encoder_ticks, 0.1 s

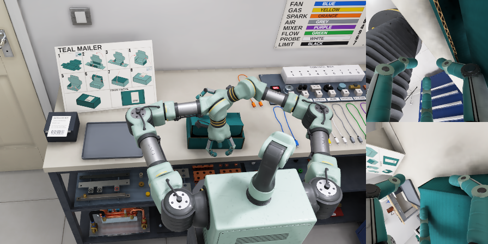R joints 87 25 -85 85 -97 55 11, 611 42 913, 25 69 -68, -78 -27 -56, 89, tips 0 -52 147, 44 28 147, -49 20 146. L joints 91 20 -83 110 -114 105 52, 400 -1 879, -11 -16 -98, 99 -9 -10, 40, tips 0 28 147, 24 -14 146, -24 -14 147. Torso joints 248. Base. Camera -453 302 1977, 68 -11 -73, -12 -99 4
3039,2336,1083,3017,943,2677,2171,89,0,-52,147,44,28,147,-49,20,146,3078,2277,1100,3300,751,3243,2644,40,0,28,147,24,-14,146,-24,-14,147,248,0,0,2048

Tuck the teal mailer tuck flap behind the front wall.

3034,2337,1076,3028,924,2664,2190,88,0,-52,146,44,29,147,-44,30,147,3076,2276,1098,3298,750,3241,2642,41,0,29,146,24,-14,146,-24,-14,147,248,0,0,2048
